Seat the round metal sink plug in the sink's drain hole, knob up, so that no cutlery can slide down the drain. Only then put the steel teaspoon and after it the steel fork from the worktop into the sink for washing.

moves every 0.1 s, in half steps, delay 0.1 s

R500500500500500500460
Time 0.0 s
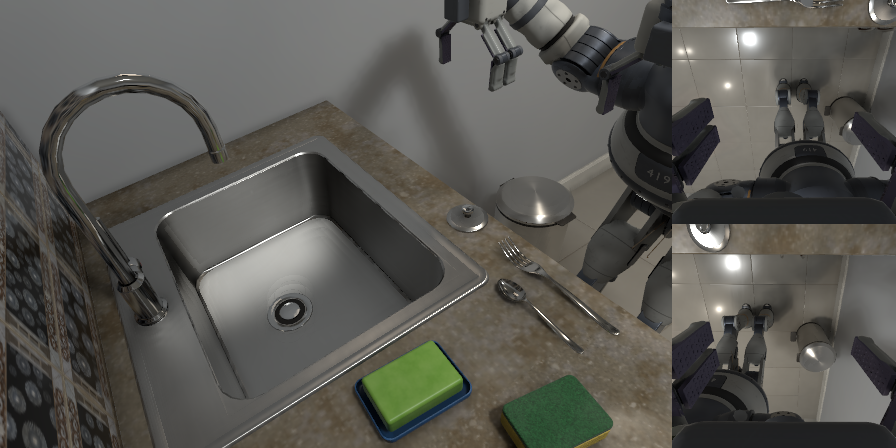C542 R543588431500600500450500586120e557560490 L583583367500600500449500586120e636552336

R499504494499500502460
R500512486496500507460
R500524471491502513500e492508502
R500534457489502521460e482518498
R499542447485502526460e477524492
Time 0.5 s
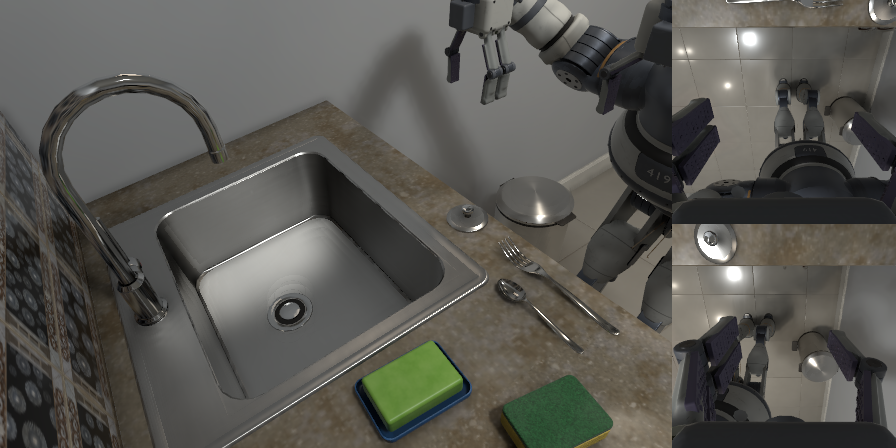C542 R543592426490599495451499587080e556562490 L583582368500600500449500586120e636552336

R498546441483502527460e478524490
R497546438481500528460e478522486
R498546437481500528466e480518480
R500548438481502528500e477520473
R500548438481502528500e480516468
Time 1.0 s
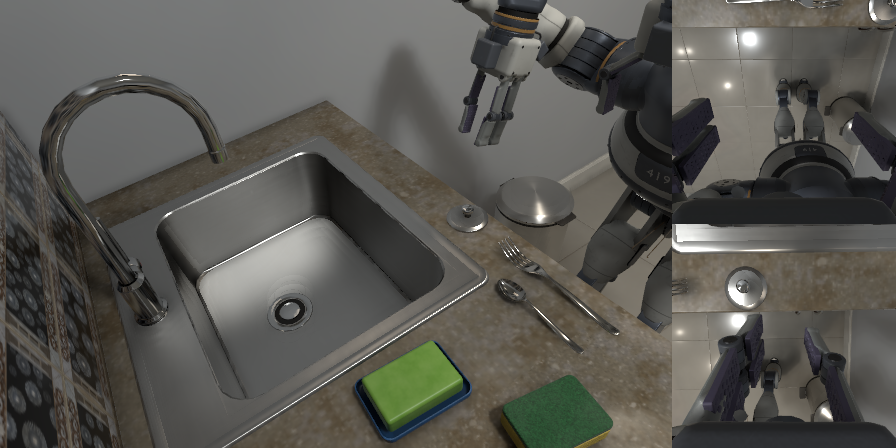C542 R543605410465592482453499588040e550567485 L583582367500600500449500586120e636552336

R499546440481500528500
R499544442484500528500
R499534454487500523500
R500524467490500515500
R499514483495500508500
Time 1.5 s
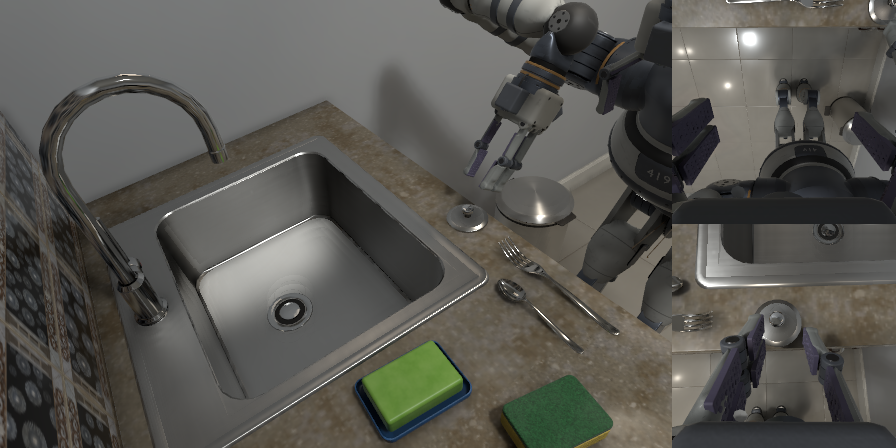C542 R542615396446579472453500588037e548567475 L583582367500600500449500586120e636552336

R499506494
hold
hold
R495504497
R492510495
R487518491
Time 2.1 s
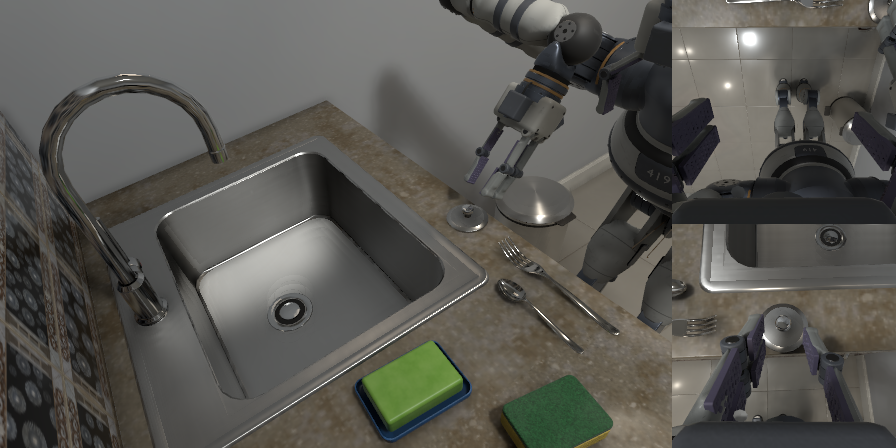C542 R541616395444578471453500589037e547568474 L583582368500600500449500586120e636552336

R480524490
R478526490
R482522491e487520494
R487516494
R493512496
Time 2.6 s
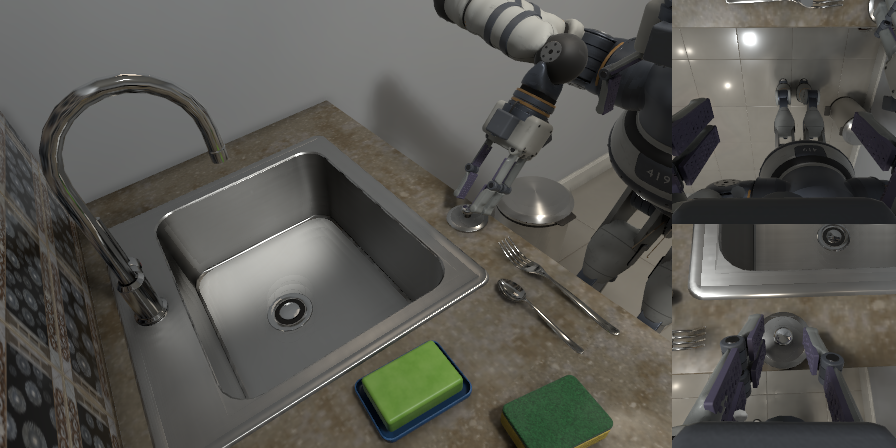C542 R537622393445578471453499588037e545572472 L583582367500600500449500586120e636552336

hold
hold
hold
R499500502498500499463
hold
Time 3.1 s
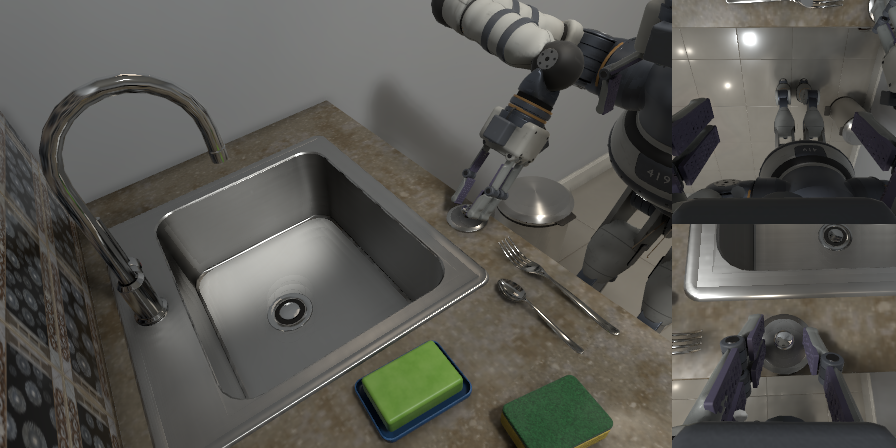C542 R536623392445578471453500589037e545572472 L583582367500600500449500586120e636552336

R500500500500500500500
hold
hold
hold
hold
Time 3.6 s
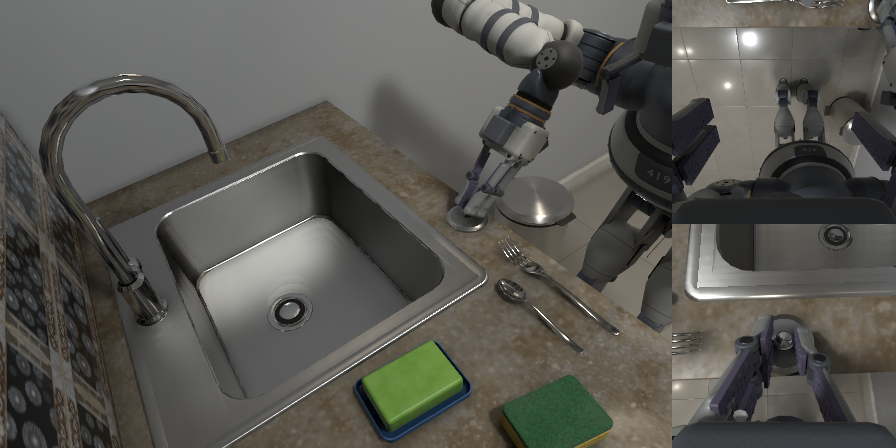C542 R536623392445578471453500589020e545572472 L583583367500600500449500586120e636552336

hold
R500488500
R500466500
R500450500
R500442500
R500456500
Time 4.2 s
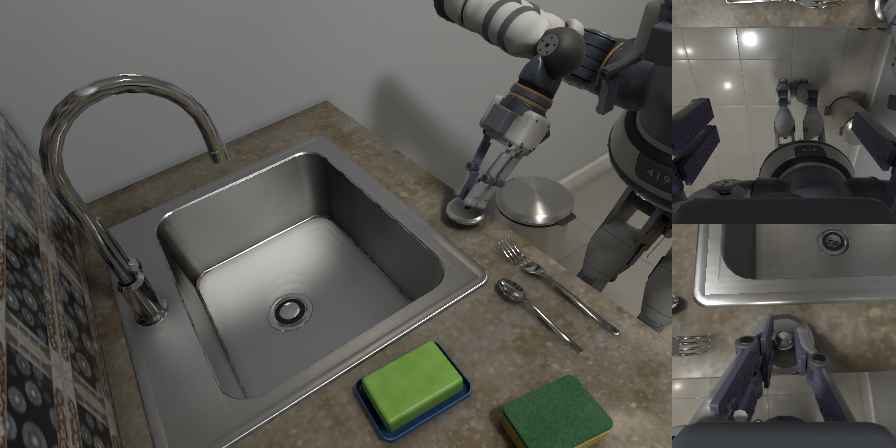C542 R536616392445578471453500588020e547568473 L583582367500600500449500586120e636552336

R500480500
hold
hold
R484500499
R464498496
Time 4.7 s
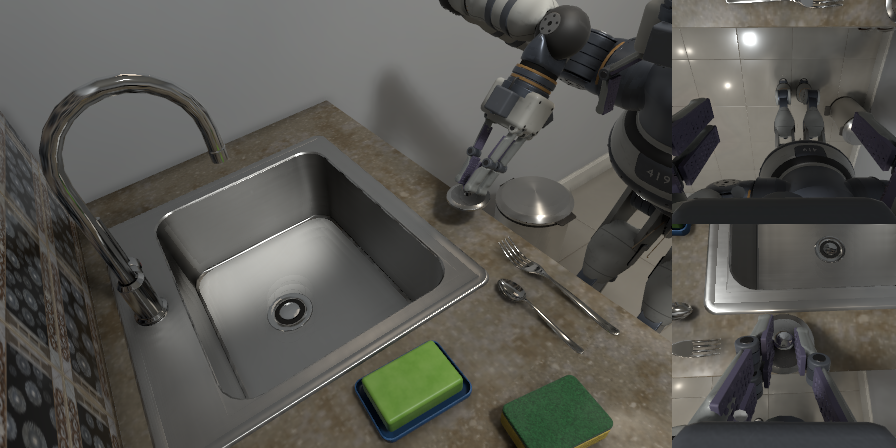C542 R536612392445578471453500588020e548567474 L583583367500600500449500586120e636552336

R435498493e487522506
R413498491e482528505
R398502491e483528501
R391504491e485526497
R390512493e485528490
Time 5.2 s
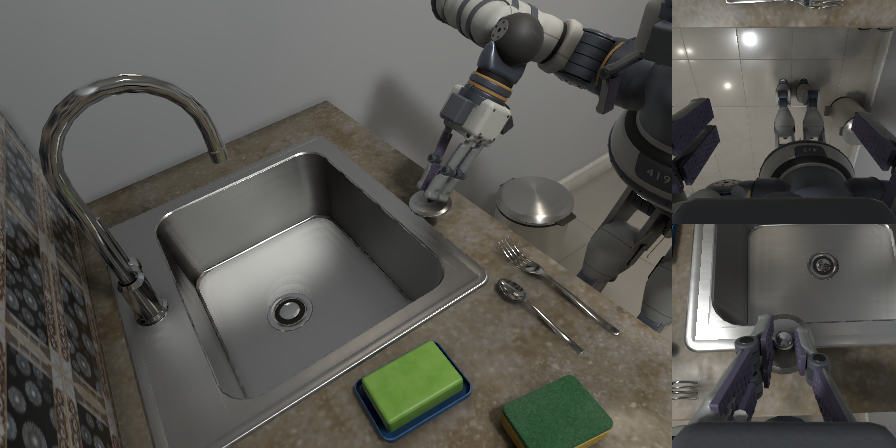C542 R515611390446579471453500589020e544574474 L583582368500600500449500586120e636552336

R390518493e485528486
R395526493e486528481
R397534493e484532473
R399546494e486536474
R402552496e486538470
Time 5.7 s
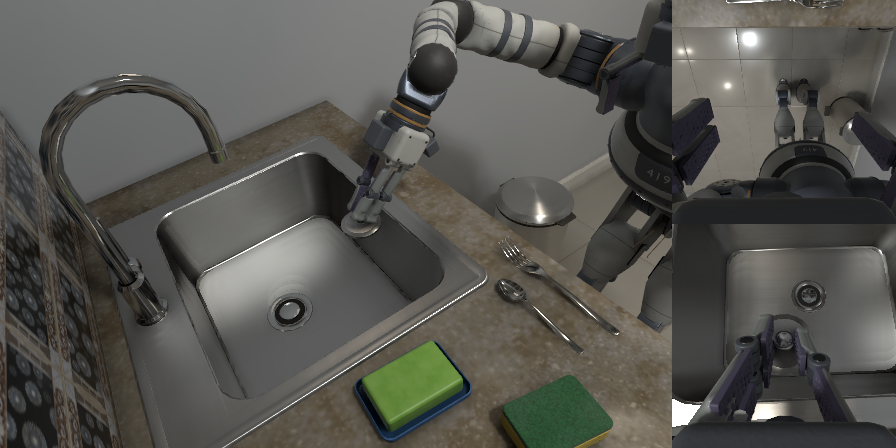C542 R487618389446579471453500589020e540582468 L583582368500600500449500586120e636552336

R406560498e486544467
R407560497e490552457
R411560497
R418554497
R437542497
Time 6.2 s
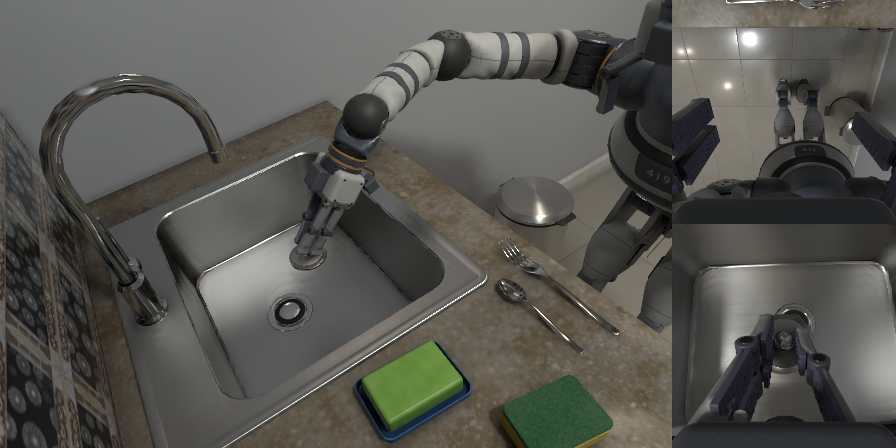C542 R462634388446579471453500588020e538595454 L583582368500600500449500586120e636552336

R459526497
R479512499
hold
R498500499499500502500
R501500498
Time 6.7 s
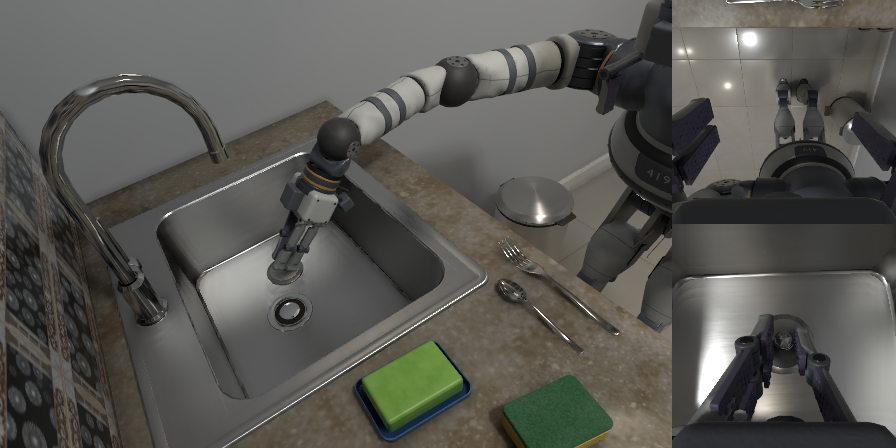C542 R454639388445578471453500588020e539599447 L583582368500600500449500586120e636552336

hold
hold
R500502500 L500502500
R501520498501500498500e499500497 L497514498501500498500e511496509
R501542498e497502498 L495534497e504518505
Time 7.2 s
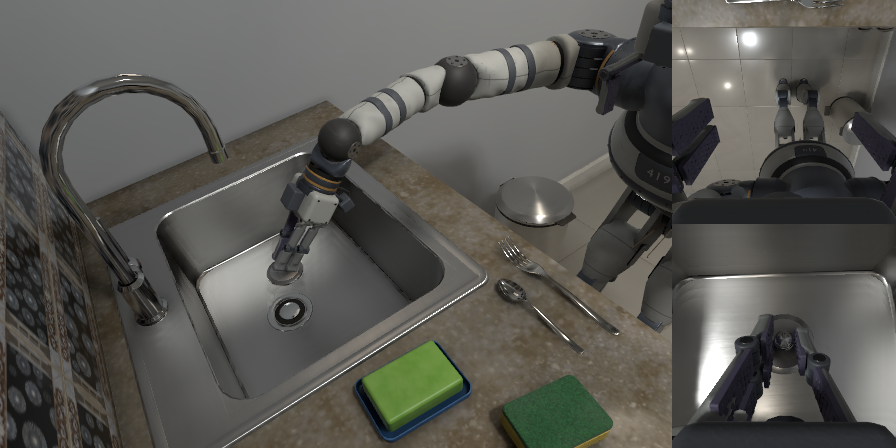C542 R455641388445578471453500588020e539599447 L582584367501600500450500586120e637552337

R500554500501500498500e494504501 L497548498501500498500e487550487
R499550502e497504501 L500550500e479564477
R499538502e502502497 L503544502e481562478
R502530501499500502500e504500493 L503536502499500502500e484556485
R502518501e508500491 L503526502e486550493
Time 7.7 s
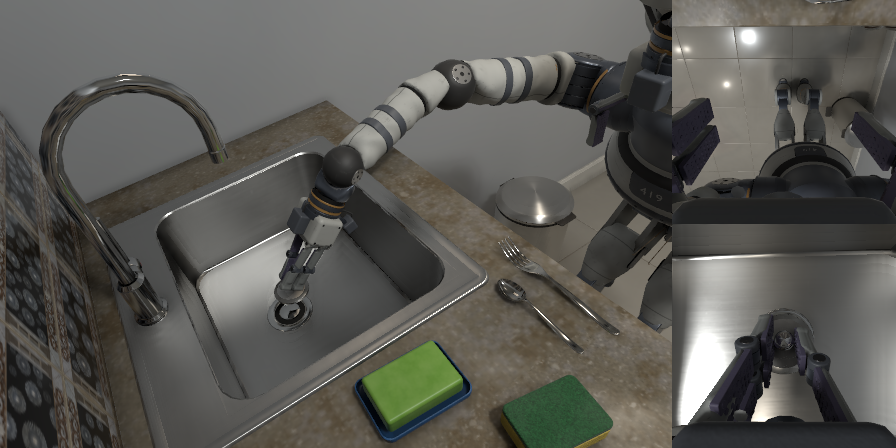C542 R455654388445578471453500588020e538600447 L582596367501600500450500586120e632567332

R499502502e510492488 L503510502499500502500e491530499
R499492502
L502498501
hold
hold
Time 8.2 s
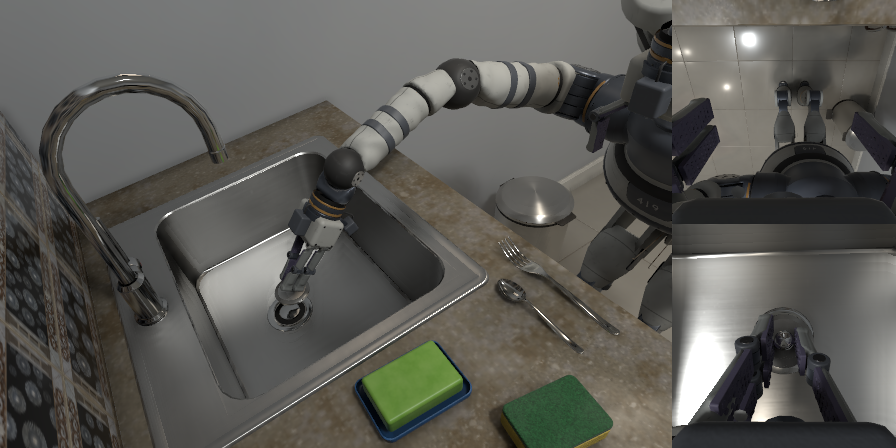C542 R454654388445578471453500588020e540599445 L583597368500600500450500586120e631570332

R497510498
R493518496
R487532491499500502500
R483540489
R485542490
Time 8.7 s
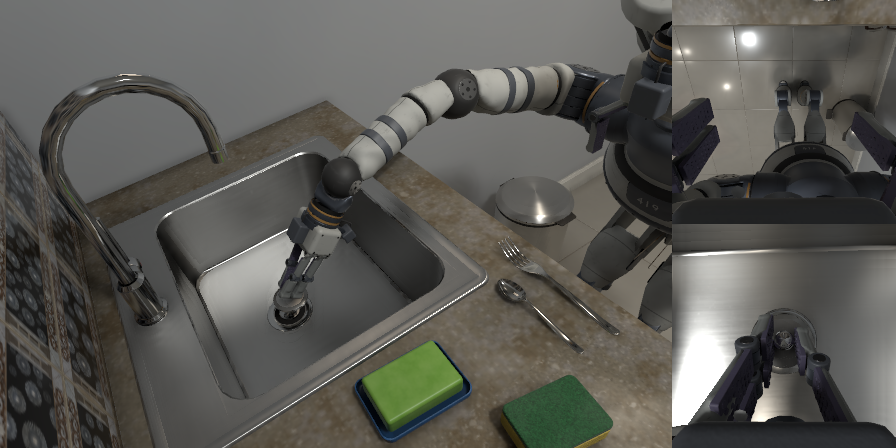C542 R452660387445578471453500588020e538605442 L583597368500600500450500586120e631570332

R490534493
R496528499
R500524500
R500522500
R502524501
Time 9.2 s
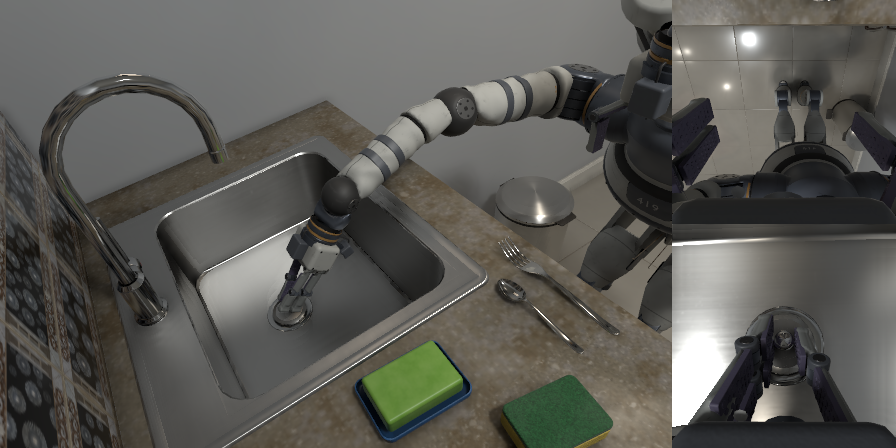C542 R451666386444577470453500589020e538611441 L583597368500600500450500586120e631570332

R502526501
R502528501
R502526501
hold
hold
R502514501503500495517
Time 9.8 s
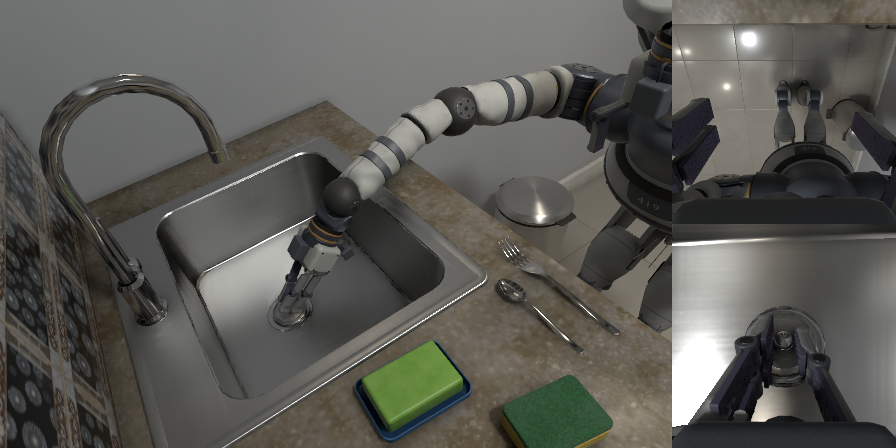C542 R451666386443576470454501589020e538611441 L583597368500600500450500586120e631570332

R502504501
R502502501
hold
hold
R501502498
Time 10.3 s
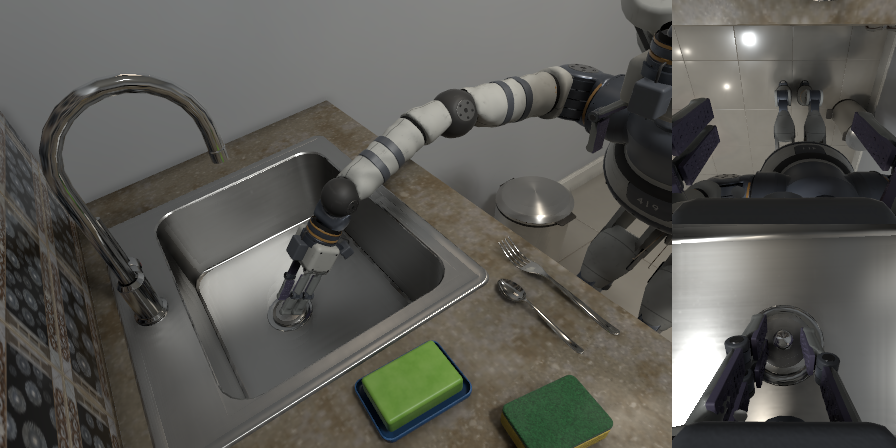C542 R451666386444578470454500589037e538611440 L583597368500600500450500586120e631570332

hold
hold
R506490502 L503504492
R513474502501502498500 L507508486
R525448502502508497500 L516514475
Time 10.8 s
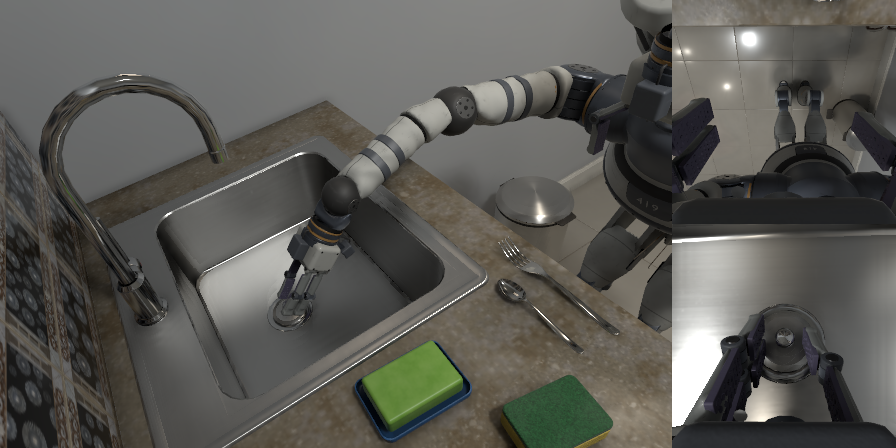C542 R452664386445578471454500589037e538608441 L583598366500600500450500586120e632571331

R542432498500514493500 L522520466
R556424491499522487500 L527526455
R563426484499528483500 L528530449
R566432479500532481500 L527528451e531528460
R567438477499534480500 L525524459
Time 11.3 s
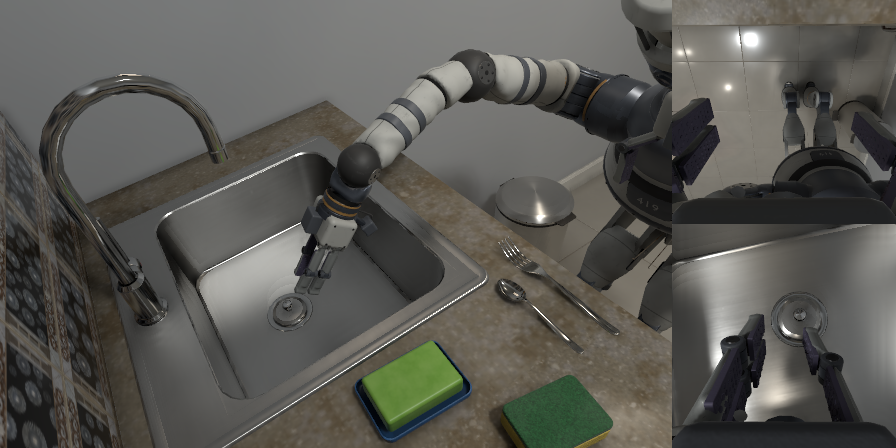C542 R466645383449584482474505596037e546591438 L590605355500600500450499586120e641576320

R567444477496534481500 L519516472
R569444475494534480500 L512510482
R569448475493534481500 L505504492
R571450475493534481500
R576450475492534483500
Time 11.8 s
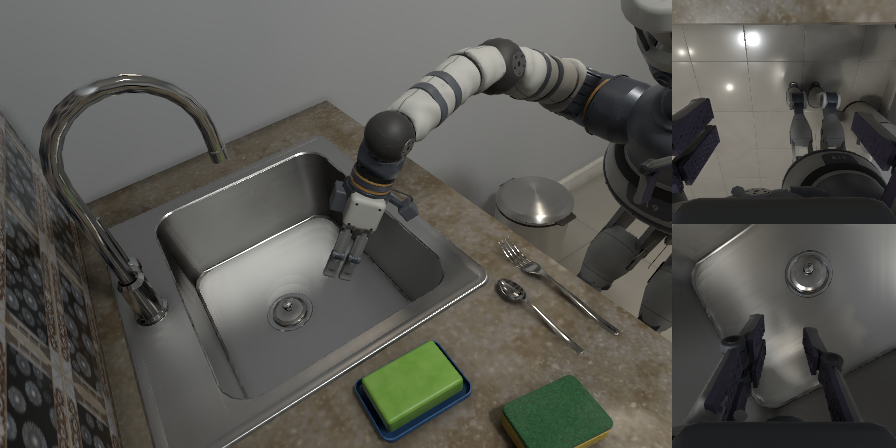C542 R484631377459591491506512599037e555586430 L593608350500600500450500586120e644579317

R579452475492534483500
R584454474492534483500
R585458472491534485500
R585464472488534485500
R587470469488534485500
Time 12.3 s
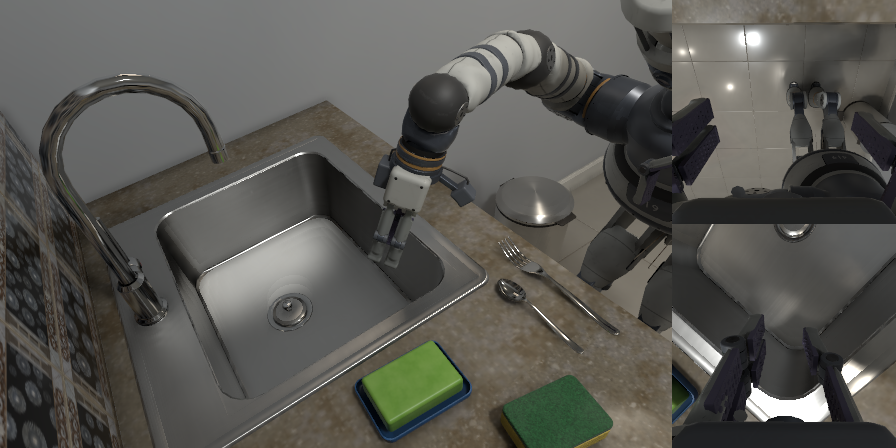C542 R506619370469595494538518591037e564581425 L593608350500600500450500586120e644579317

R587478466491534485500
R588484460489534483500
R588494457488534485500
R587498454488534485500e523500486
R588504450487534487500e514502490
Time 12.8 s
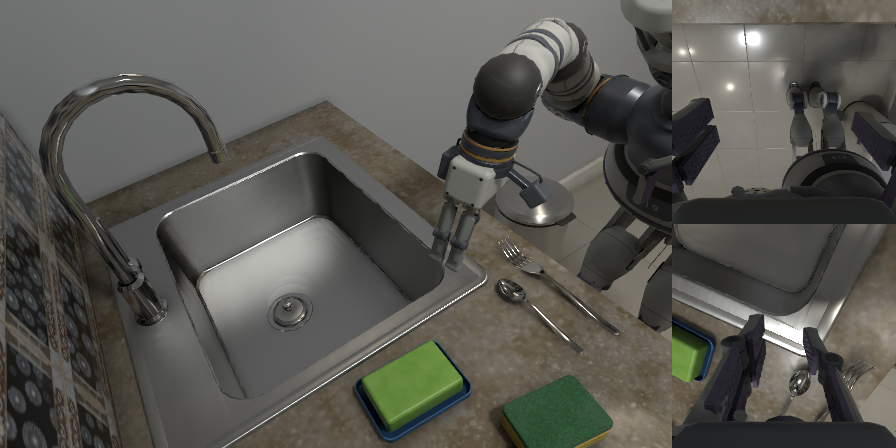C542 R529616359478597493566520572037e573579420 L593607350500600500450500586120e644579317

R585508450485534486500e513502492
R582508451484532487500e513498492
R577508455486528488500e510500495
R559508464488522492500e506498494
R537506476493514496500e502502497
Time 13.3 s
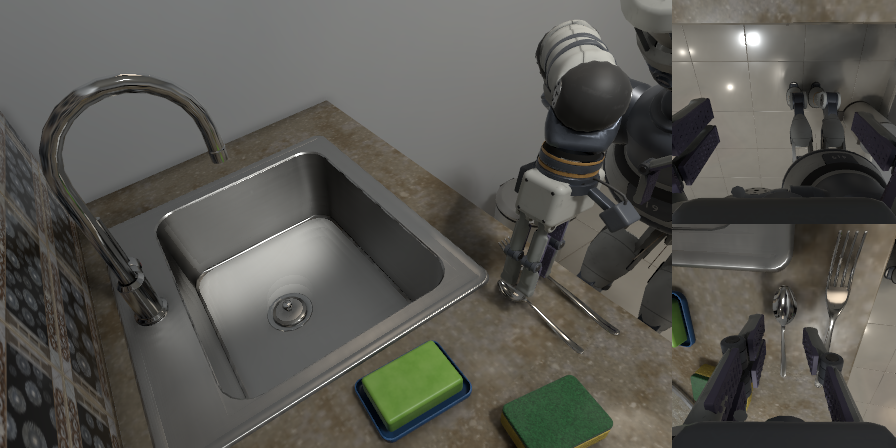C542 R549618347484598486585521548037e576579418 L593607350500600500450500586120e644579317

R519502489e500502500
R507502497498502499500
hold
hold
R499502494
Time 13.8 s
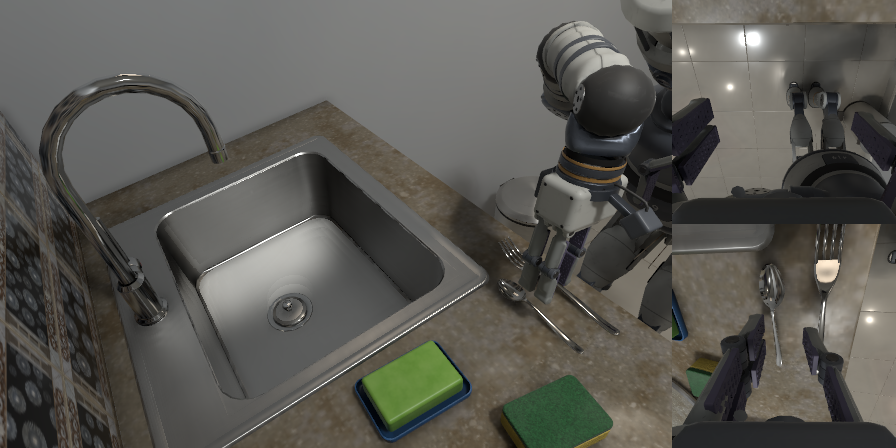C542 R551618345485598485587521545037e576579418 L593608350500600500450500586120e644579317

R497506491500498500500
R495514485500496500500
R494520480500496500500
R494526480500496500500
R495528482500496500500
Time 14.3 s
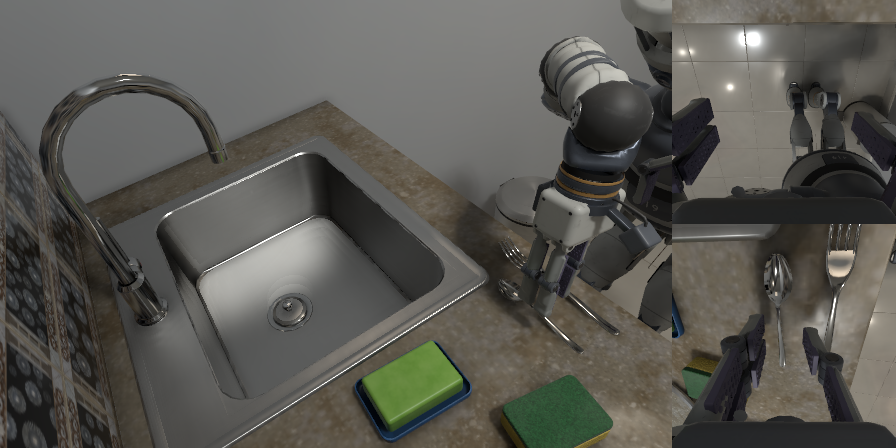C542 R550622341485598485585520548037e576584413 L593608350500600500450500586120e644579317

R498526489e488514497
R499522494e486506503
R498514499
R500510500
hold
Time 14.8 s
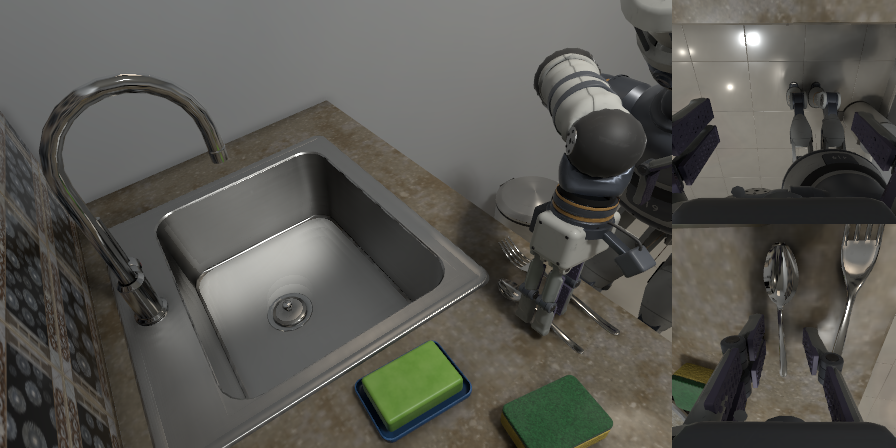C542 R549627340485598484585521549037e574586413 L593607350500600500450500586120e644579317

hold
R498504499500500500463
hold
hold
hold
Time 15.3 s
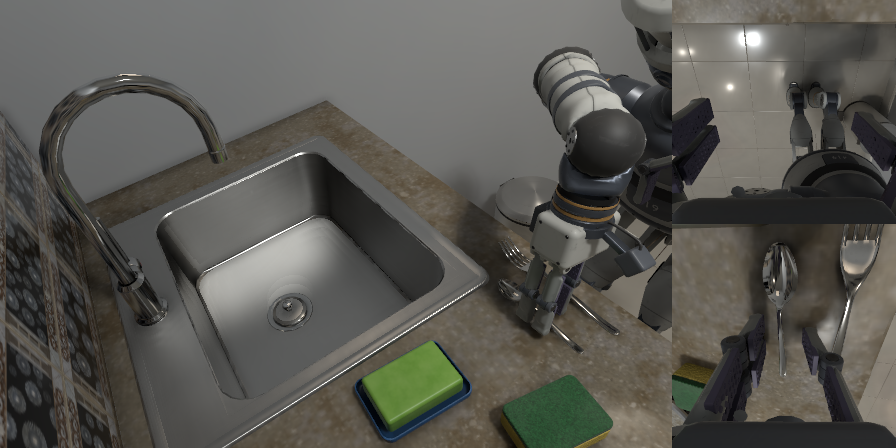C542 R550627340486598484585520549024e574586413 L593607350500600500450500586120e644579317

hold
hold
R500498500
R502488504
R505476510
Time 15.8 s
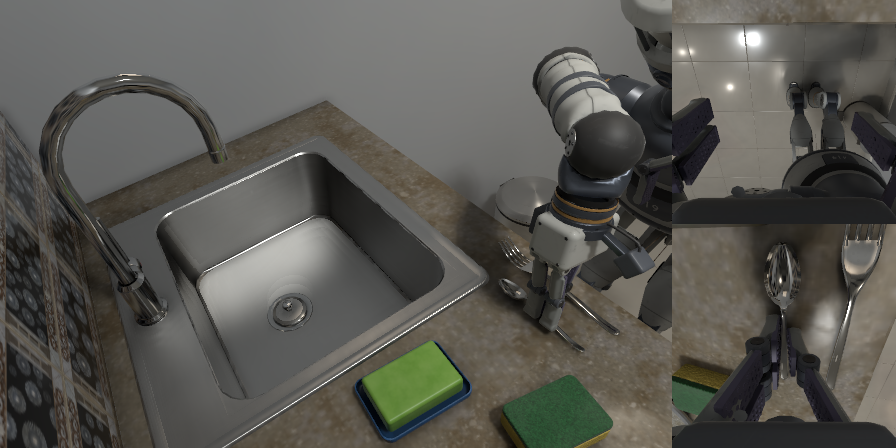C542 R549626340485598484585521549006e574586413 L593608350500600500450500586120e644579317

R509464520
R511456524e496478521
R509458523
R506470516
R503486509
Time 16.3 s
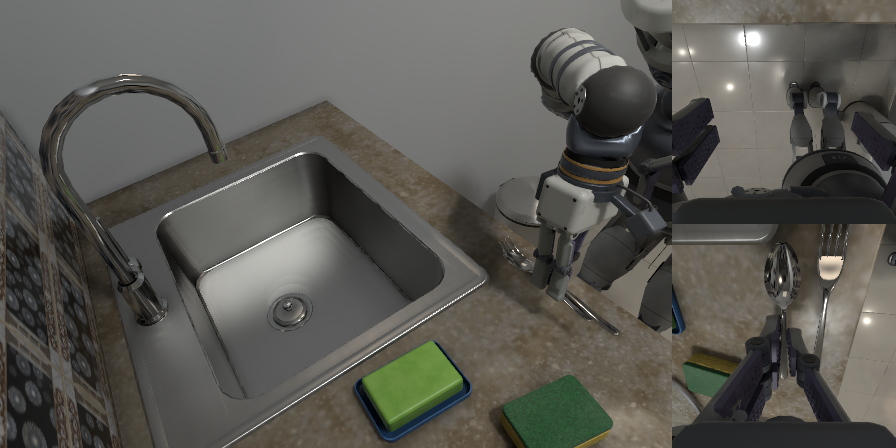C542 R552617345485598484585521549006e574580418 L593607350500600500450500586120e644579317

hold
R500500500
hold
hold
R487498508
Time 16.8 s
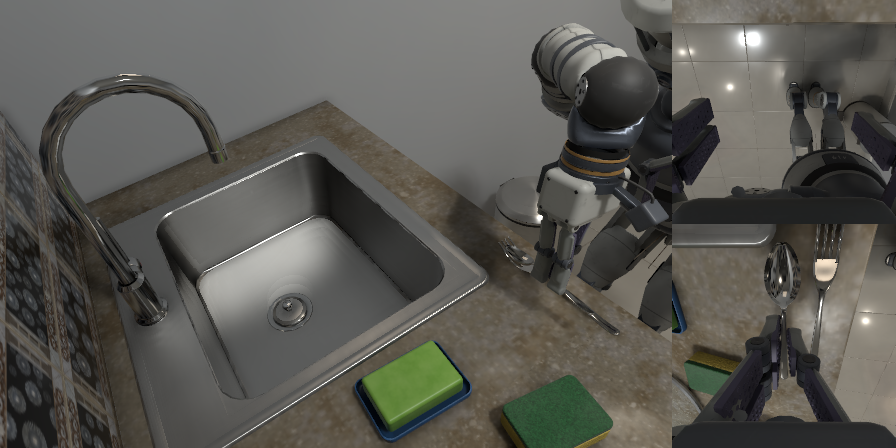C542 R552616346485598484585520549006e574580418 L593607350500600500450500586120e644579317

R470498521498500499500
R444496538
R424494551498500499500
R412492558497500501500
R409492563497502501500
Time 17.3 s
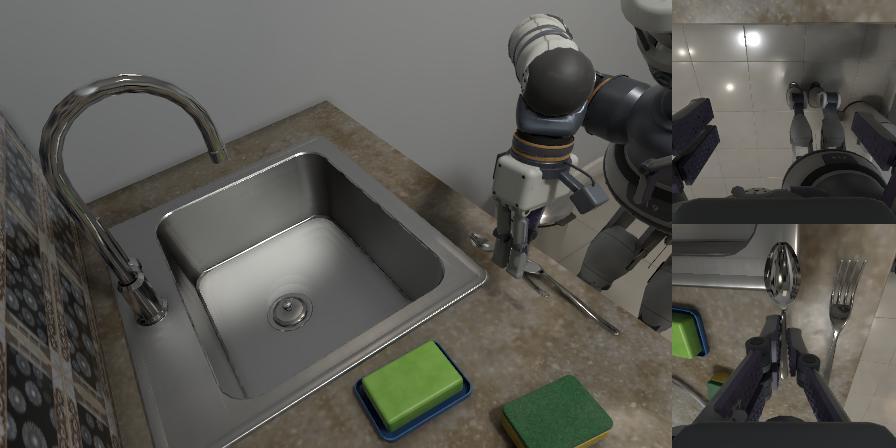C542 R536615356486597482585521548006e565577428 L593608350500600500450500586120e644579317

R406494563
R406498560499502502500
R405506558499502502500e459520533
R405516555499502502500
R405532548499502502500
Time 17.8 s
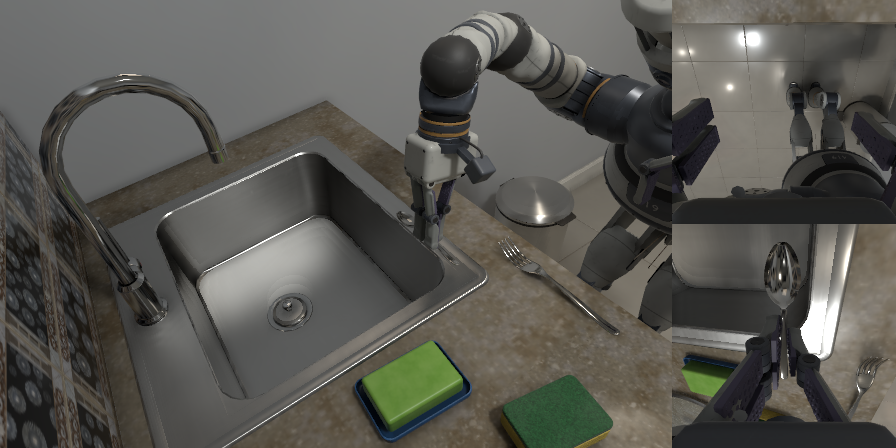C542 R511616372486597480586522547006e554581438 L593607350500600500450500586120e644579317

R411546538498502503500
R421564525499502504500
R431580515501502506500
R442592501501502506500
R453600491499502504500
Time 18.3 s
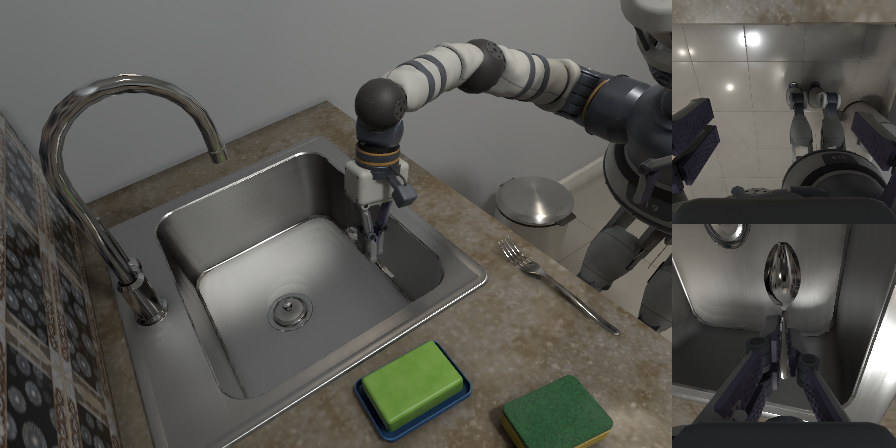C542 R491634379483597481586524545006e546592438 L593607350500600500450500586120e644579317

R463604483501502506500
R472608481501502506500
R479600481e488552490
R484590485499500504500e487550491
R492570487
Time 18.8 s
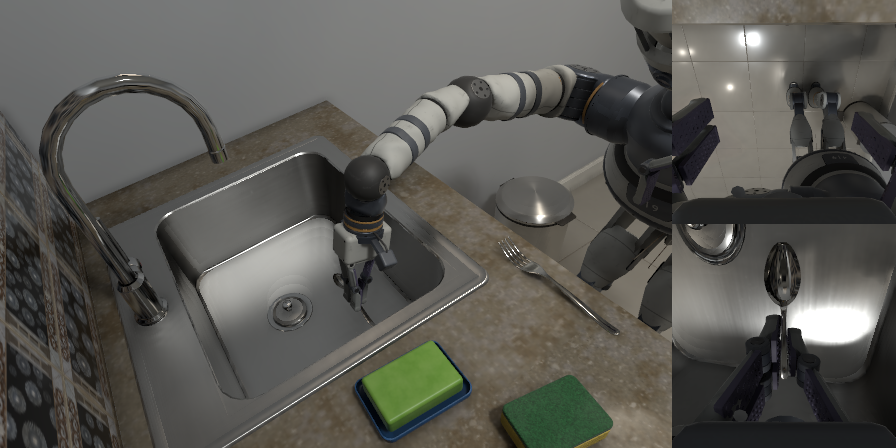C542 R484661375480596482586526545006e542606435 L593608350500600500450500586120e644579317

R497550491
R499532494
R499520497500500500519
hold
R501502498
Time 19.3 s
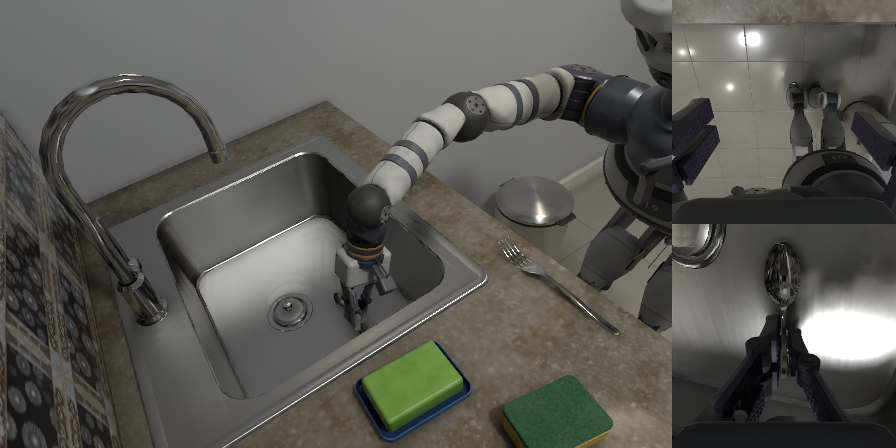C542 R483669374479596482585527545006e541610434 L593607350500600500450500586120e644579317

hold
hold
hold
hold
hold
R502488501
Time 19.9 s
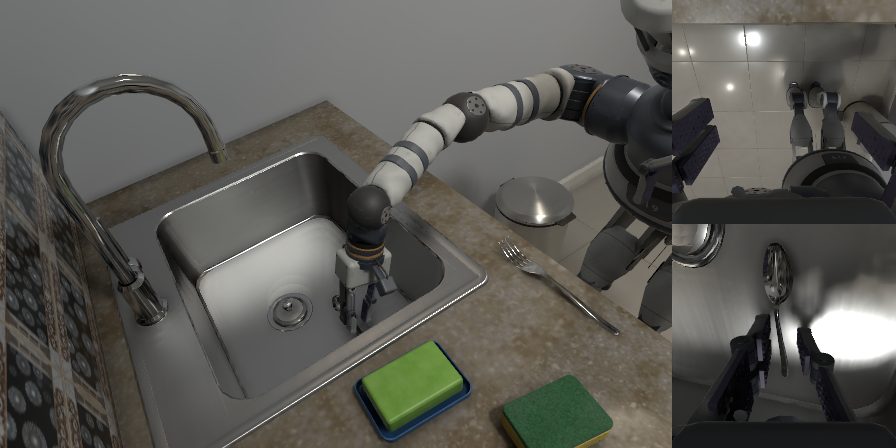C542 R483669374479596482585527545025e541610434 L593608350500600500450500586120e644579317

R506472502
R512446503
R521424501500500500512
R530406498
R537398495501498498500
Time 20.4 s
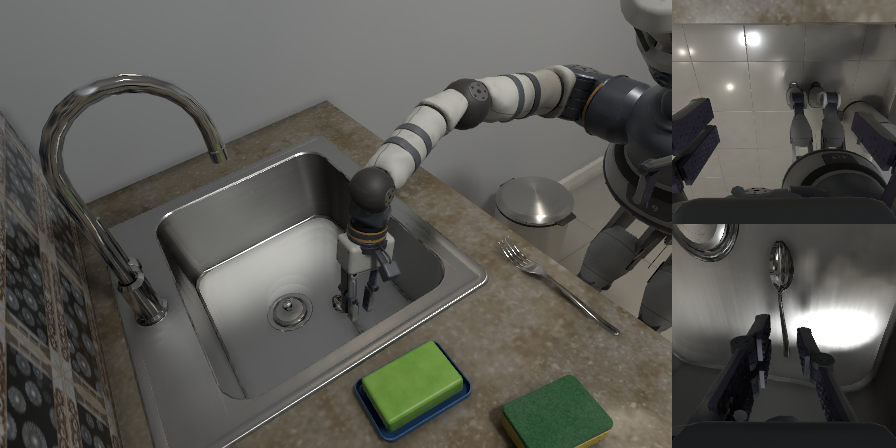C542 R486656374479596482585527545025e543599436 L593608350500600500450500586120e644579317

R544396491
R551398488502498497500
R558404485
R564410482502498497500
R574420479505500496500e535474475
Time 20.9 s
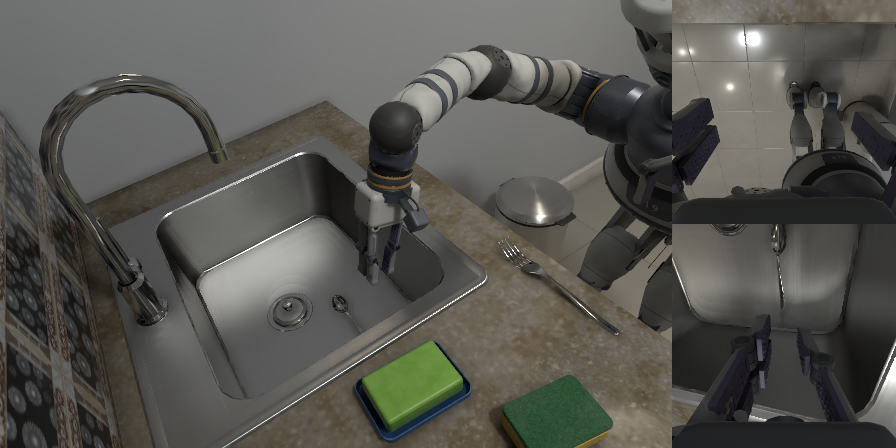C542 R499629371480596482585526546034e552587434 L593608350500600500450500586120e644579317

R586432475506500494500e539478470
R592452472507498493500e540478471
R602468468508498491500
R606484466508500491500
R611496465510500492500
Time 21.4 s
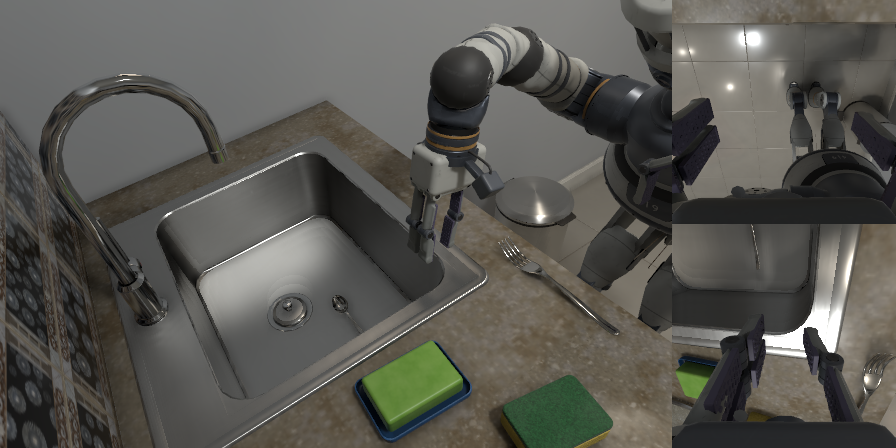C542 R523615364485598487586519548037e562580427 L593607350500600500450500586120e644579317

R611506465511498490500
R609510464509498489500
R604514465508498488500
R596514470507498490500
R575512477507500493500
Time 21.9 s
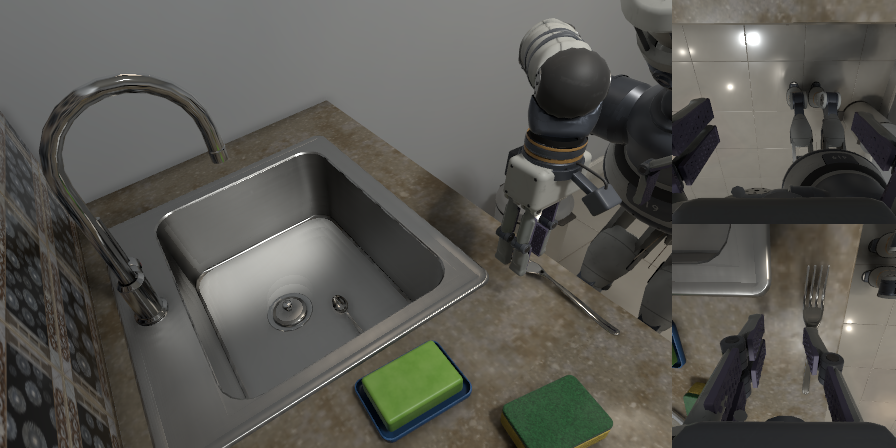C542 R551616355493600496586509550037e573579419 L593608350500600500450500586120e644579317

R549508484
R523504491
hold
hold
R500502500
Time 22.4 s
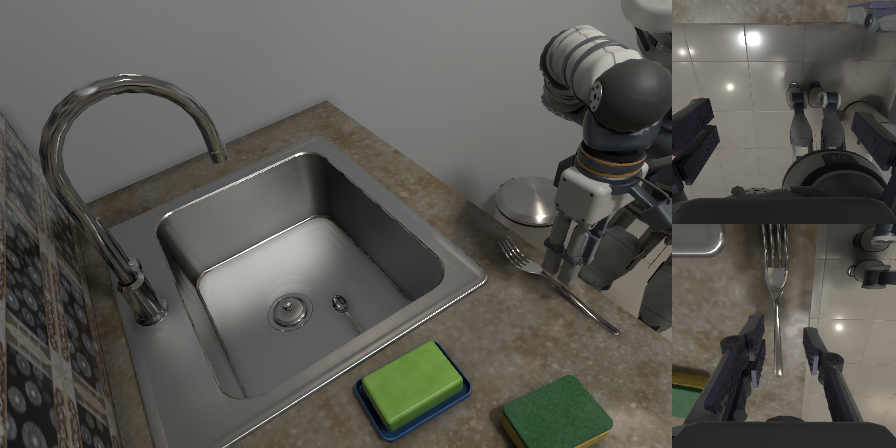C542 R560618352495600498586505550037e577580416 L593607350500600500450500586120e644579317

hold
hold
R499504497
R498512492
R499524487
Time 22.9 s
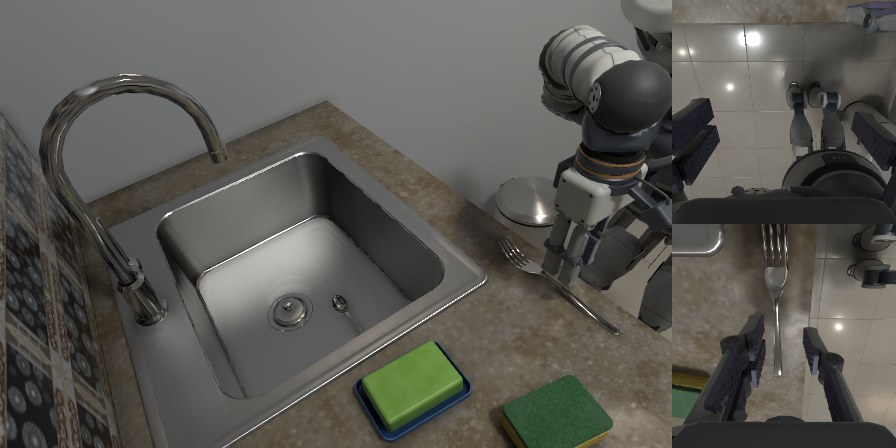C542 R560619351495600498586505550037e576581415 L593607350500600500450500586120e644579317

R497532486500498500500
R498534489e485514497
R498532492
R499522494
R501512498
